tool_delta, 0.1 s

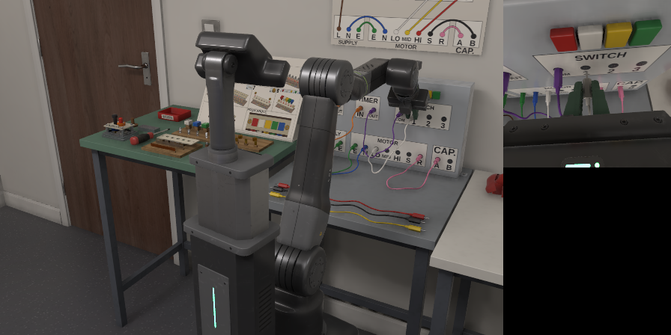R 493 468 1551, 35 72 60, 86 0 -51, 12. Base. Camera 671, -1 38 92, 100 2 0

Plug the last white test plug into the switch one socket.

R504500505500500500488
